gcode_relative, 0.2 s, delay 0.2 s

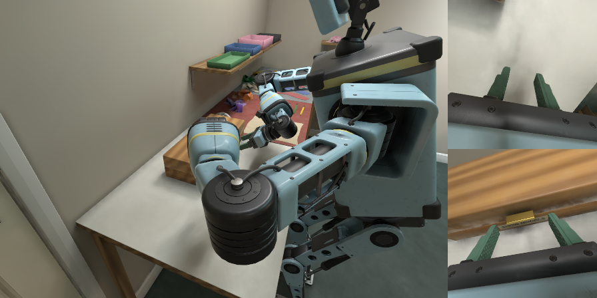R 405 -44 878, 83 -1 -56, -1 -100 0, 86. L 389 281 894, 0 1 -100, -100 -3 0, 43. Base. Camera 177 738 1374, 30 -78 -55, -92 -38 3

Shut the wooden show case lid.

T1 G91 G1 X-10.3 Y-5.0 Z15.8 A0.1 B2.0 C0.2 S85.8
